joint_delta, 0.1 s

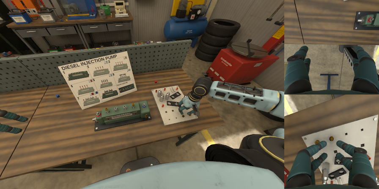R joints 58 87 -79 125 77 -74 -35, 352 -344 60, 0 0 -100, 27 96 0, 23, tips 18 -19 131, 19 19 131, -19 19 131, -19 -19 131. L joints 119 96 -89 124 -75 116 -59, 315 397 306, 0 0 -100, 0 -100 0, 112, tips 19 66 131, 19 -66 131, -19 -66 131, -19 66 131. Torso joints 779. Base. Head -13 52. Camera 126 -16 593, 61 -14 -78, -22 -98 0

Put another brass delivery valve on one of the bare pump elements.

R496497496498494506502499t500499500i500500500m500500500r500500500 B500500500
